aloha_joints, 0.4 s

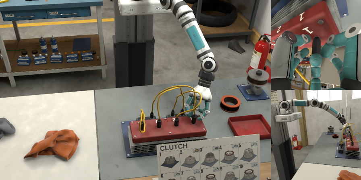R joints -21 83 44 -45 42 48, 831 175 154, 46 -33 -83, 89 16 43, 35, tips 0 -31 147, 26 -8 108, 15 20 147, 12 -17 93, -23 -8 147. Torso joints 924. Base. Camera 1893 -261 1164, -79 11 -61, 14 99 0
[-0.373, 1.451, 0.762, -0.782, 0.739, 0.836, 0.22, 0.000, -0.031, 0.147, 0.026, -0.008, 0.108, 0.015, 0.020, 0.147, 0.012, -0.017, 0.093, -0.023, -0.008, 0.147, 0.924, 0.000, 0.000, 0.000]

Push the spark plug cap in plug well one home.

[-0.383, 1.388, 0.877, -0.970, 0.688, 1.046, 0.22, 0.000, -0.032, 0.147, 0.026, -0.008, 0.108, 0.015, 0.020, 0.146, 0.012, -0.017, 0.093, -0.023, -0.008, 0.146, 0.924, 0.000, 0.000, 0.000]
